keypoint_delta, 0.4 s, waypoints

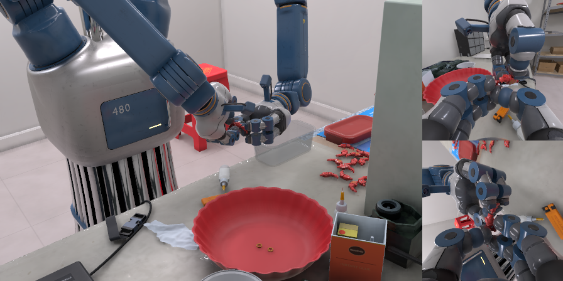R 8 367 831, 35 69 64, -27 73 -63, 0, tips 0 -13 108, 16 10 113, -15 5 109. L 51 386 834, -56 4 -83, -83 0 56, 0, tips 0 8 107, 16 -6 110, -15 -5 110. Camera 519, -3 43 90, 100 7 0

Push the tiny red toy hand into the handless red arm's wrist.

Rt500502499i498490492m500500500 L499500501495500502503500497t500498499i499502499m500501499
